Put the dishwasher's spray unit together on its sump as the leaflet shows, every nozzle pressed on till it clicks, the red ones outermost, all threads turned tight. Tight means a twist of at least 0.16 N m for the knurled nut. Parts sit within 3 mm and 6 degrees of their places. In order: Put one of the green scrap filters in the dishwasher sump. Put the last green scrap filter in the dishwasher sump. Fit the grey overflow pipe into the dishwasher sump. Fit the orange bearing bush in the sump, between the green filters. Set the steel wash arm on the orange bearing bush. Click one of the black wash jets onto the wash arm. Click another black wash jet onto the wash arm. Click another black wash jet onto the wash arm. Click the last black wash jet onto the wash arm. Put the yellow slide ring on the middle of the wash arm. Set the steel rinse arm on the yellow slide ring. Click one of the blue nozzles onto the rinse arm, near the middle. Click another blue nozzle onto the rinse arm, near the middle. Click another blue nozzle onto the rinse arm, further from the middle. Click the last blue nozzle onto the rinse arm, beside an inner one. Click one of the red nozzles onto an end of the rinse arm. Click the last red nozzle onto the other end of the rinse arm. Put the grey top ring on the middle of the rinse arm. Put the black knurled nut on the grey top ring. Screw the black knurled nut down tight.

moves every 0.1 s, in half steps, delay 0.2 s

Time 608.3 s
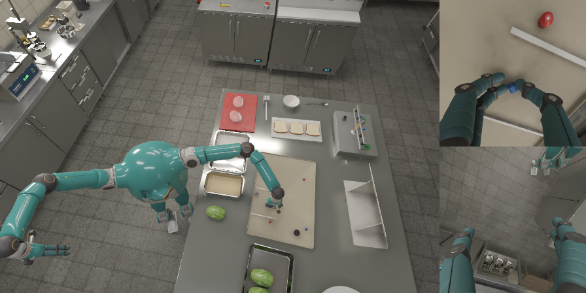C558 R310774284500600501596500529126t500425646i512574647m488574647e300741353 L576880374504600502401504489013t500512646i512479646m488485648e531796428

Lt500490495
hold
L502498499t500493496
L502490499t500496498
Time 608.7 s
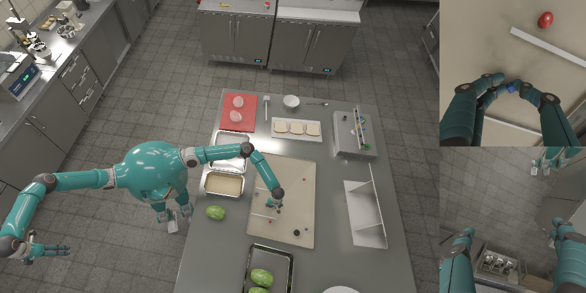C558 R310774284500600501596500529126t500425646i512574647m488574647e300741353 L575880374504600502401504489010t500508646i512479646m488483649e531796428

L500480500
L500462500
L500448500
L500442500
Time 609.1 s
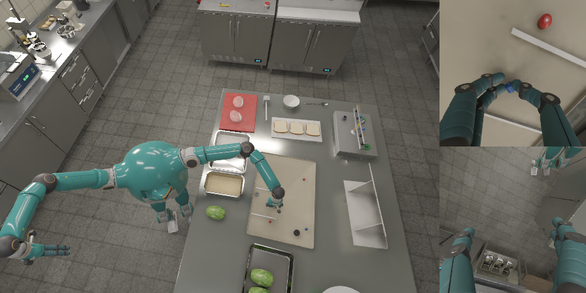C558 R310774284500600501596500529126t500425646i512574647m488574647e300741353 L576878374504600502401504489009t500507644i512479646m488482650e531795429

L498446501501500502500
L500466500
hold
hold
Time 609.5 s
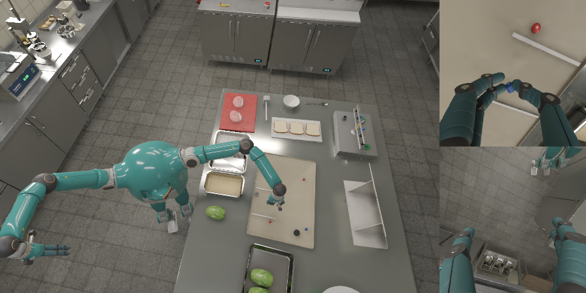C558 R310774284500600501596500529126t500425646i512574647m488574647e300741353 L576866374504600502401504489009t500507644i512479646m488482650e530789430

hold
hold
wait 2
L501500502e500510504
Le500518509
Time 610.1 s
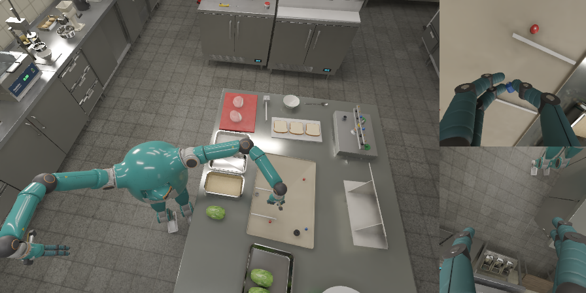C558 R310774284500600501596500529126t500425646i512574647m488574647e300741353 L576865373503600502401503489009t500507644i512479646m488482650e530789430

Le500518509
Le499520507
L500500500e501524506
Le505530509
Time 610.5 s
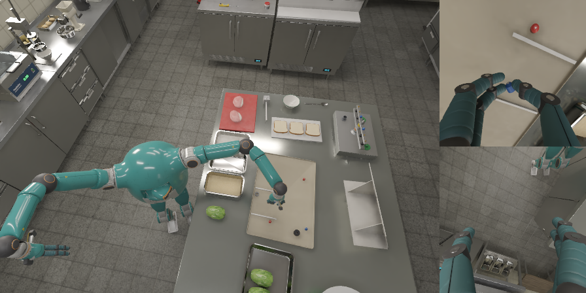C558 R310774284500600501596500530126t500425646i512574647m488574647e300741353 L576865374503600502401504489009t500507644i512479646m488482650e530792431

L501498502e503532510
Le502538508
Le501540506
L500500500500498500500e500544504
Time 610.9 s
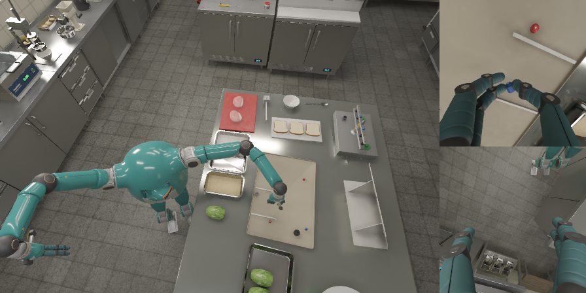C558 R310774284500600501596500529126t500425646i512574647m488574647e300741353 L576865374503600502401503489009t500507644i512479646m488482650e531798433

L501502502e500550500
L503496501498498496500e498538505
L504496498494496492500e497518515
L507492496489492483500
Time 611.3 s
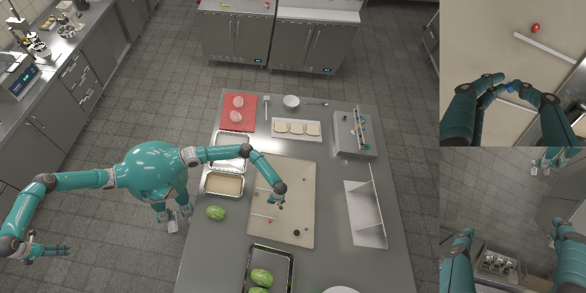C558 R310774284500600501596500529126t500425646i512574647m488574647e300741353 L576865374503600502401503489009t500507644i512479646m488482650e531807434

L509494495482488478500
L512500496478486475500
L513504495475486475500
L514504493475486475500
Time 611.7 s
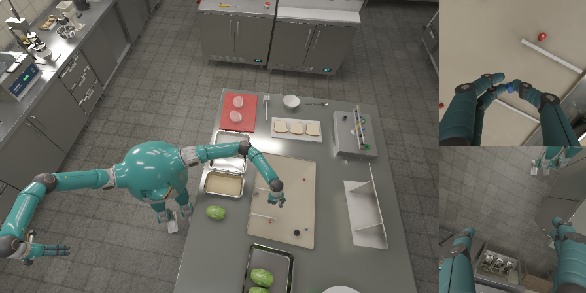C558 R310774284500600501596500530126t500425646i512574647m488574647e300741353 L577864372516598492403514481009t500507644i512479646m488482650e530809440

L514506493475486475500
L513506495474486476500
L512508496473486478500
L513510495473486478500
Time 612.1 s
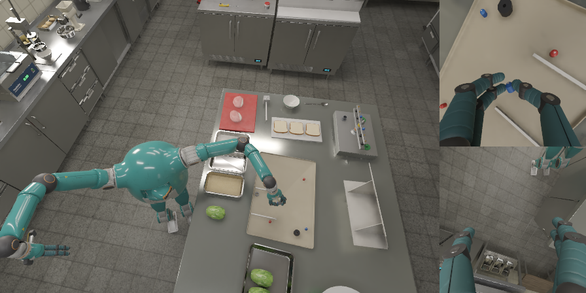C558 R310774284500600501596500529126t500425646i512574647m488574647e300741353 L581865370536591477409527468009t500507644i512479646m488482650e527814449

L513512495472488476500
L512512493472490476500
L512512496471490479500e468568521
L512514496471490479500e464574517
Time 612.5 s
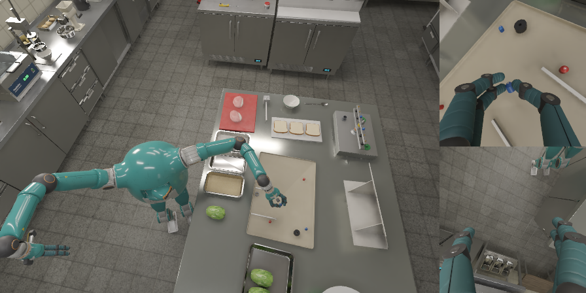C558 R310774284500600501596500529126t500425646i512574647m488574647e300741353 L584867369552577463418533453009t500507644i512479646m488482650e522823457

L510516497471490479500e460574514
L508516498472490481500e459570508
L506518499478494484500
L504512498485496490500
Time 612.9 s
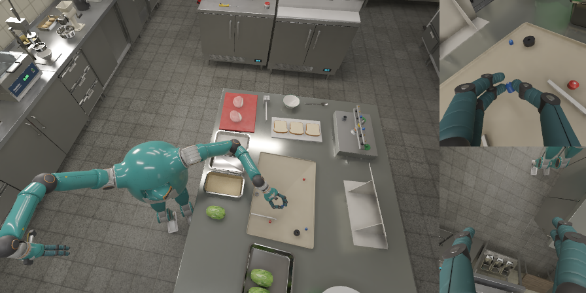C558 R310774284500600501596500530126t500425646i512574647m488574647e300741353 L586869367565559453427533440009t500507644i512479646m488482650e514838461

hold
hold
L500500500499500498500
L500500500
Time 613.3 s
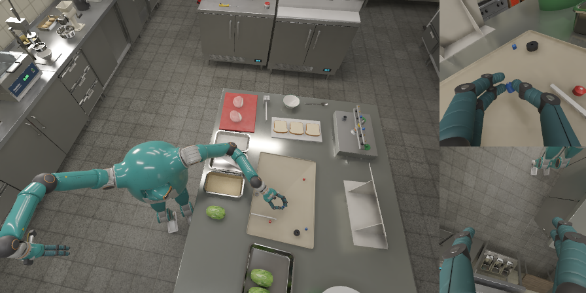C558 R310774284500600501596500530126t500425646i512574647m488574647e300741353 L587871367570551450431532435009t500507644i512479646m488482650e509847461

hold
L500506500
L499522498
L501534497
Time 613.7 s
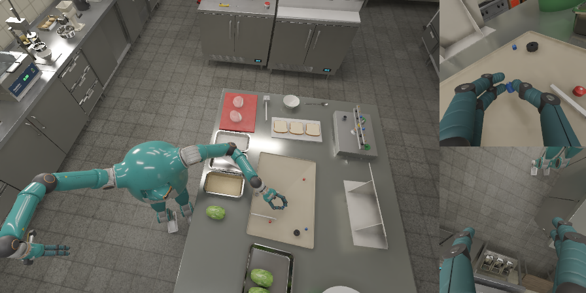C558 R310774284500600501596500530126t500425646i512574647m488574647e300741353 L587871367570550449431532435009t500507644i512479646m488482650e509847461

L502532499
L500522500
hold
hold
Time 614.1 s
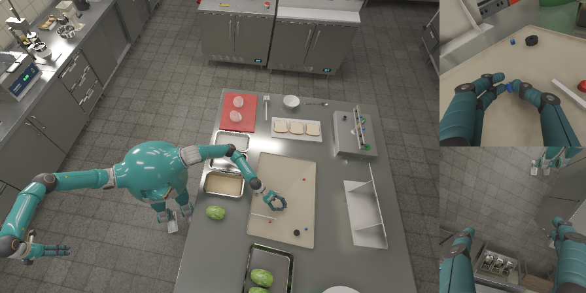C558 R310774284500600501596500529126t500425646i512574647m488574647e300741353 L587876367570550449431532435009t500507644i512479646m488482650e507850460

hold
L500504500
hold
hold
hold
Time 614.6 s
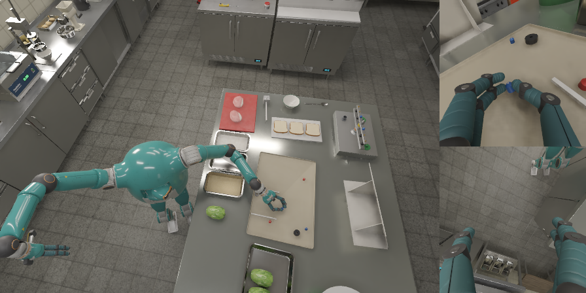C558 R310774284500600501596500530126t500425646i512574647m488574647e300741353 L587878367570550449431532435009t500507644i512479646m488482650e507851460

L500502500
L500504500
L500504500
hold
hold
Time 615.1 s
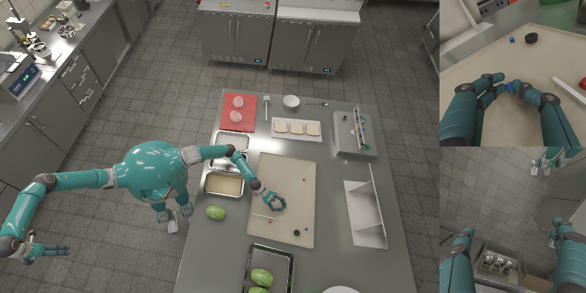C558 R310774284500600501596500529126t500425646i512574647m488574647e300741353 L587878367570550449431532435009t500507644i512479646m488482650e506851460

L500502500
L501504502
hold
hold
hold
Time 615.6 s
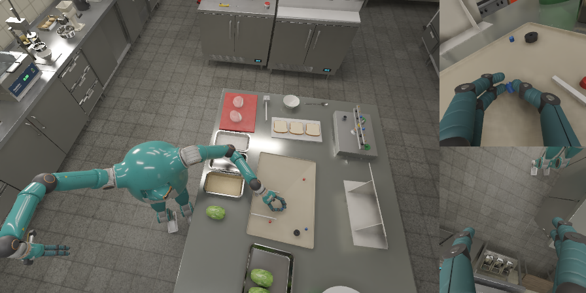C558 R310774284500600501596500529126t500425646i512574647m488574647e300741353 L587879367570550449431532435009t500507644i512479646m488482650e506851460

L500502500
L500504500
hold
L500502500501500502500
hold
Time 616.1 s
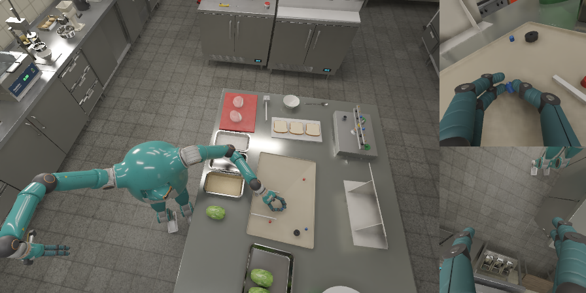C558 R310774284500600501596500530126t500425646i512574647m488574647e300741353 L587879367570550449431532435009t500507644i512479646m488482650e506851460

hold
Lt500502501m500507498
Lt500501500m500502499
Li500499500m500499500
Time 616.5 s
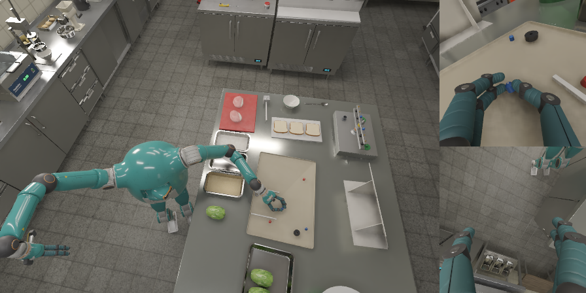C558 R310774284500600501596500530126t500425646i512574647m488574647e300741353 L587879367570550450431532435009t500507644i512479646m488482650e506851460

Lt500500499i500497500m500497500
Lt500502500i500496500m500496500
Lt500504500i500495500m500495500
Lt500514501i500493500m500493498
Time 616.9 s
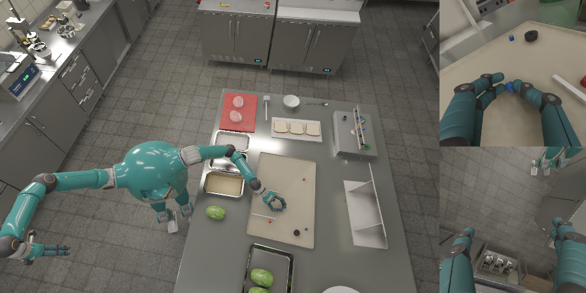C558 R310774284500600501596500529126t500425646i512574647m488574647e300741353 L587880367570550450431532435013t500509644i512477646m488480650e506851460

Li500496500m500497498
Li500500501m500500498
Li500504500
Lt500502500i500506500m500502499
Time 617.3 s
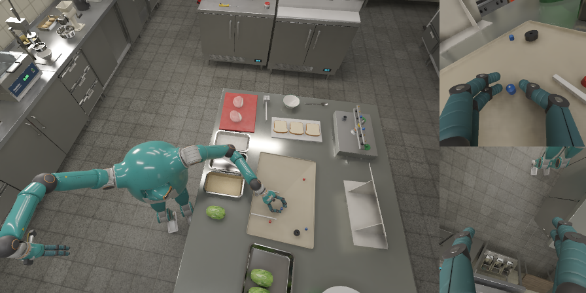C558 R310774284500600501596500529126t500425646i512574647m488574647e300741353 L587880367570550450431532435029t500519645i512472646m488475648e506851460

hold
hold
hold
L500490500
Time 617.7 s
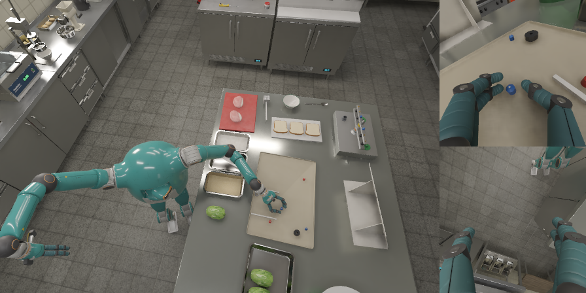C558 R310774284500600501596500529126t500425646i512574647m488574647e300741353 L587880367570550449431532435029t500523645i512477647m488477647e506851460

L500478500
L499462498
L500448500
L500436500
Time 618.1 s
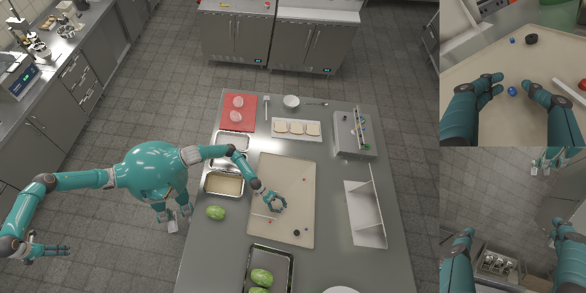C558 R310774284500600501596500529126t500425646i512574647m488574647e300741353 L587876367570550449431532435029t500523645i512477646m488477647e507850460

L500436500
L500458500
hold
hold
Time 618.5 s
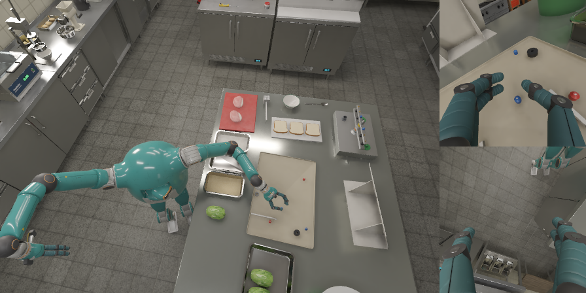C558 R310774284500600501596500529126t500425646i512574647m488574647e300741353 L587865367570550450431532435029t500523645i512477646m488477647e511843462

hold
L499496498503500505500t500498500i500502500m500502500
L499492498511502512500t500495499i500504499m500505499
L502496499516502518500t500499500i500501500m500502500
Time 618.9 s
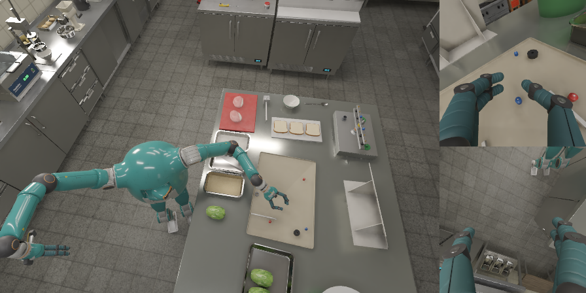C558 R310774284500600501596500529126t500425646i512574647m488574647e300741353 L587863367570551450431531435029t500523645i512477646m488477647e511842462

L503504501519502524500
L502508499523502526500m500499500
L501508497523502526500m500499500
L501508497523502526500
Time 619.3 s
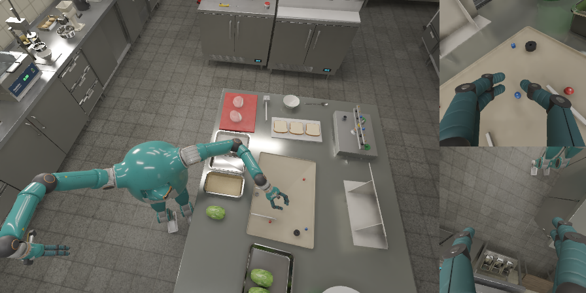C558 R310774284500600501596500530126t500425646i512574647m488574647e300741353 L587863367561566457425529440025t500522645i512479646m488480647e517833460

L502510499523502526500
L501510497523502526500
L501510497521502527500
L502510499521502527500e521478446
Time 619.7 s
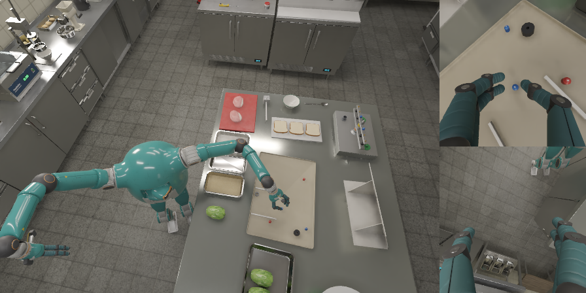C558 R310774284500600501596500530126t500425646i512574647m488574647e300741353 L587866367546583469420524445026t500522645i512479646m488479647e524823452

L502510499523502526500e518484441
L501510497523502526500
L503508496521502527500
L502514499521502527500
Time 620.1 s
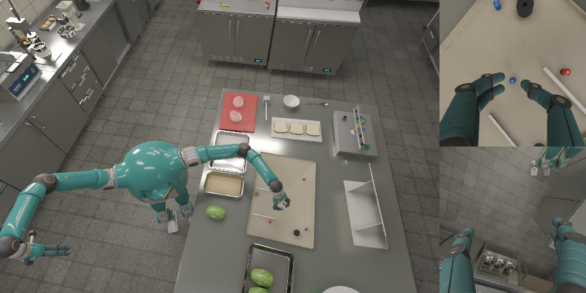C558 R310774284500600501596500529126t500425646i512574647m488574647e300741353 L587868368530594482416517449026t500522645i512479646m488479647e529817441

L501512497520502526500
L501510497517502520500
L499508498512502514500
hold
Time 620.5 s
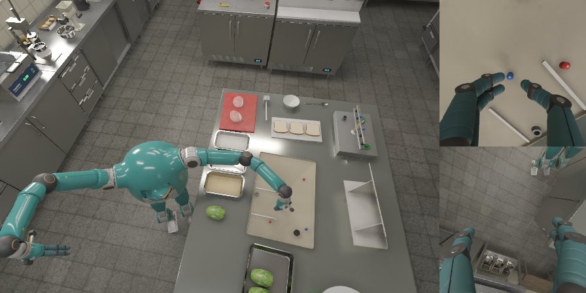C558 R310774284500600501596500529126t500425646i512574647m488574647e300741353 L588870368509600498412507453026t500522645i512479646m488479647e531817425

hold
L499500498500500500500
hold
hold
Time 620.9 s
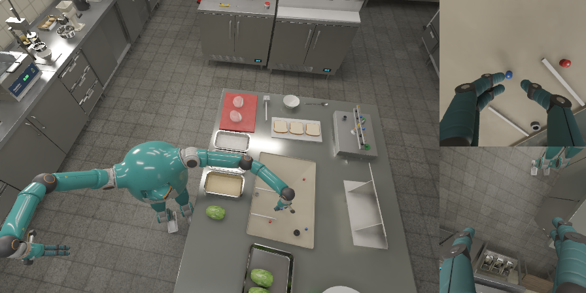C558 R310774284500600501596500530126t500425646i512574647m488574647e300741353 L588871368505600502412505453026t500522645i512479646m488479647e531817419

L509506504
L514510509
L511518508
L505526502
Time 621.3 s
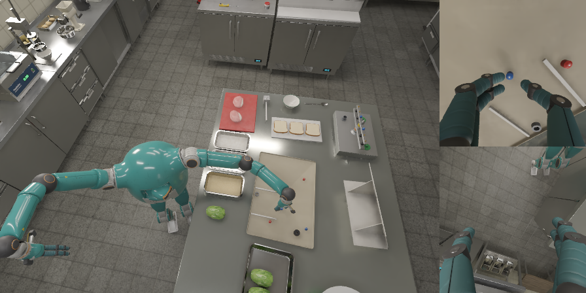C558 R310774284500600501596500530126t500425646i512574647m488574647e300741353 L589872368505600502412505453026t500522645i512479646m488479647e531817418

L502530499
L500528500
L500524500
L500518500
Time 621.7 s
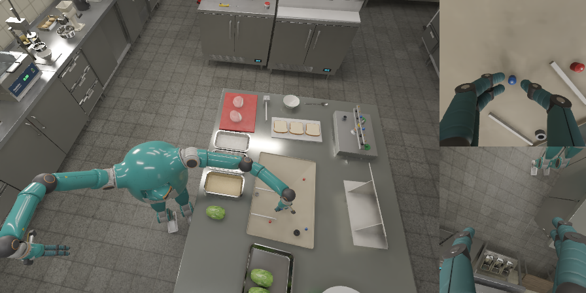C558 R310774284500600501596500529126t500425646i512574647m488574647e300741353 L590877369505600502412505453026t500522645i512479646m488479647e531819417

L500508500
hold
hold
L501506502t500501501
L501508502
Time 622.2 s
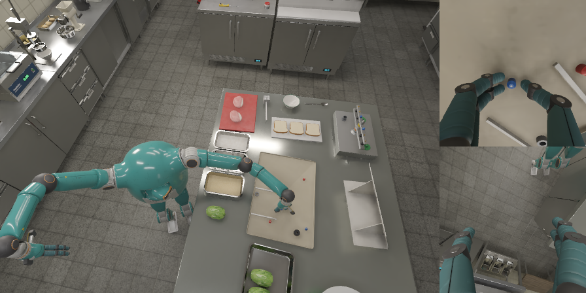C558 R310774284500600501596500529126t500425646i512574647m488574647e300741353 L590880369505600502412505453026t500522645i512479646m488479647e530821416

hold
Lt500502501
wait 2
L499504503t500496500i500504500m500505500
L499500503
L499498503t500496500i500505500m500505500
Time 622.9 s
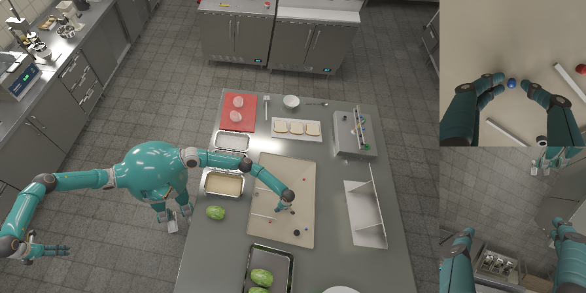C558 R310774284500600501596500529126t500425646i512574647m488574647e300741353 L590880369505600502412505453026t500522645i512479646m488479647e530821416

Lt500496500i500505500m500505500
Lt500496500i500505500m500505500
Lt500496500i500505500m500505500
Lt500496500i500505500m500505500
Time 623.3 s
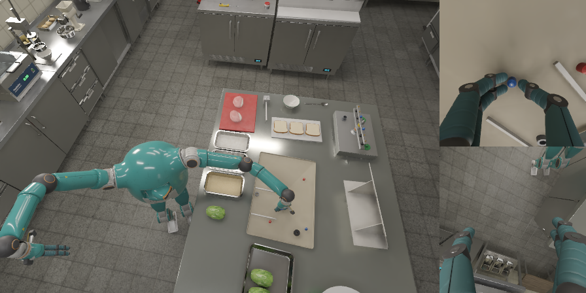C558 R310774284500600501596500530126t500425646i512574647m488574647e300741353 L589880369505600502412505453015t500517645i512484646m488485647e530820417

Lt500496500i500505500m500505500
Lt500501500i500505500m500505500
Lt500498499i500501499m500502499
L500500500t500495498i500503498m500503498
L500492500t500492497i500503498m500503498
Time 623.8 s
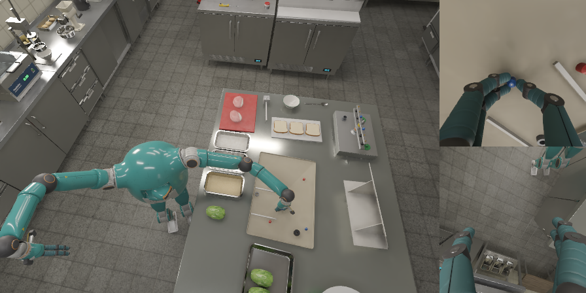C558 R310774284500600501596500530126t500425646i512574647m488574647e300741353 L589880369505600502412505453008t500514646i512488647m488489647e530820417

L500480500
L500462500i500504499m500504499
L500446500m500505498
L500422500
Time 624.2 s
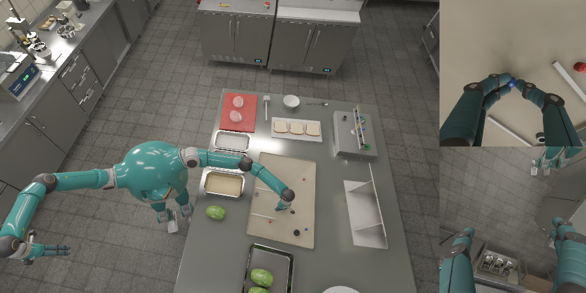C558 R310774284500600501596500529126t500425646i512574647m488574647e300741353 L589878369505600502412505453006t500513645i512489646m488490647e531819418

L500404500e503462494
L498394501
L498394501
L500394500
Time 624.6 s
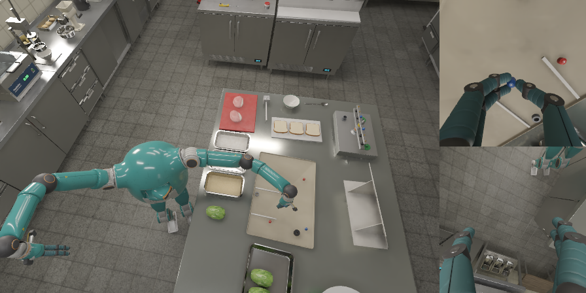C558 R310774284500600501596500529126t500425646i512574647m488574647e300741353 L590864369505600502412505453005t500513645i512490646m488490647e532812418

L500394500501500502500
L498396501
L498402501
L498440501
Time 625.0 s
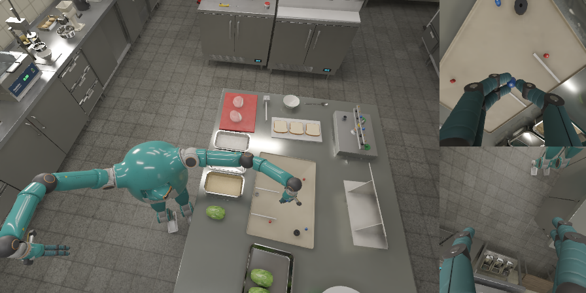C558 R310774284500600501596500530126t500425646i512574647m488574647e300741353 L590838369505600502412505453005t500513645i512490646m488490646e532801413

L499480498
hold
hold
hold
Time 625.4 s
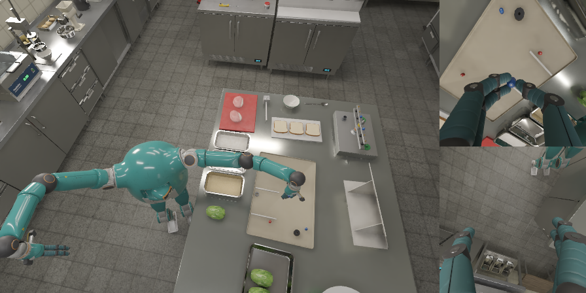C558 R310774284500600501596500530126t500425646i512574647m488574647e300741353 L589824369505600502412505453005t500513645i512490646m488490646e531794409

L500500500
B499500500
B496500499
B492501497
B488502495
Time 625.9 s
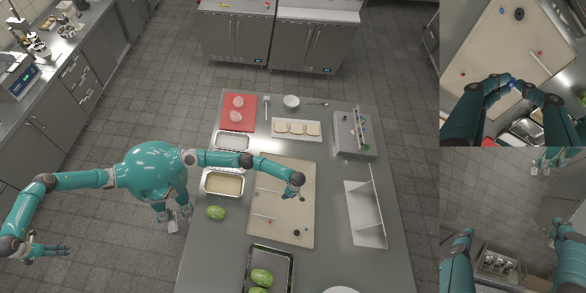C558 R310774284500600501596500530126t500425646i512574647m488574647e300741353 L589825369505600502412505453005t500513645i512490646m488490646e531794409

B483502494
B479502493
B475502492
B471503490
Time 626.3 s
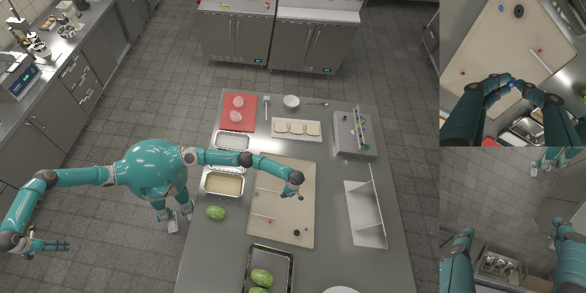C558 R308774289500600501596500528126t500425646i512574647m488574647e299741359 L588825371505600502411505454005t500513645i512490646m488490646e530794412

B467504488
B463505487
B459505486
B456505485
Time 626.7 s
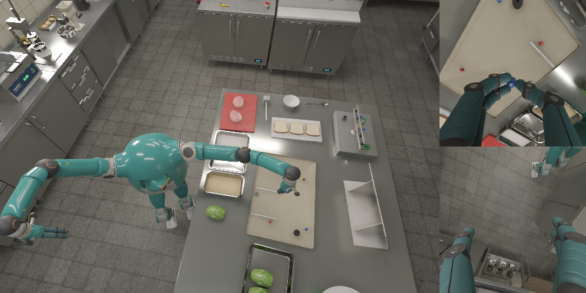C558 R302774304500600501597500525126t500425646i512574647m488574647e295741374 L584825378505600502410505457005t500513645i512490646m488490646e527794420

B453505483
B450506482
B446506481
B443507481
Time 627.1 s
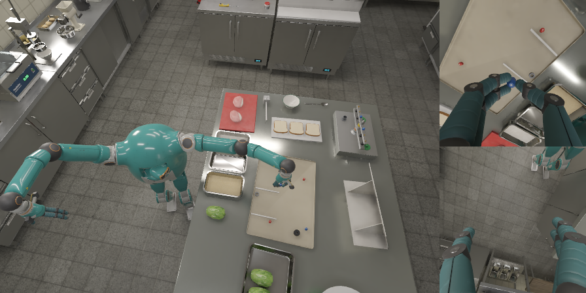C558 R294774327500600501598500521126t500425646i512574647m488574647e290741397 L579825388505600502408505461005t500513645i512490646m488490646e524794432

B440507480
B438507478
B436508477
B434509477
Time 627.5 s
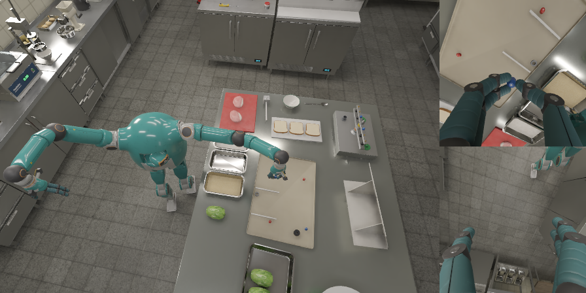C558 R285774358500600501599500515126t500425646i512574647m488574647e285741427 L574825401505600502406505467005t500513645i512490646m488490646e521794449

B432509477
B430508476
B428509475
B427509474
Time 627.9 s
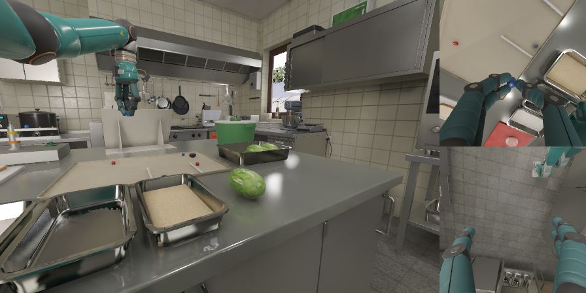C510 R627447194499600499429500571126t500425646i512574647m488574647e571414153 L422497401496600503582505444005t500513645i512490646m488490646e414467331

B426509474
B426509474
B425510474
B424510474
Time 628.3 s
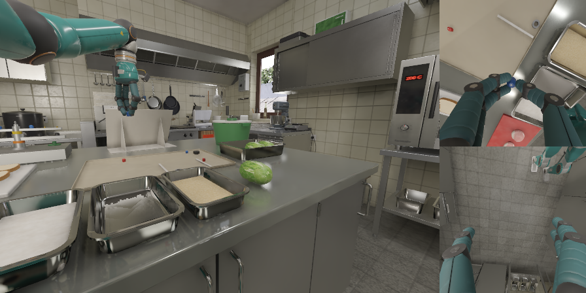C509 R625446190499600499430500572126t500425646i512574647m488574647e568413150 L422497400496600503582505443005t500513645i512490646m488490646e414466330

B424509473
B425509473
B425510474
B426510475
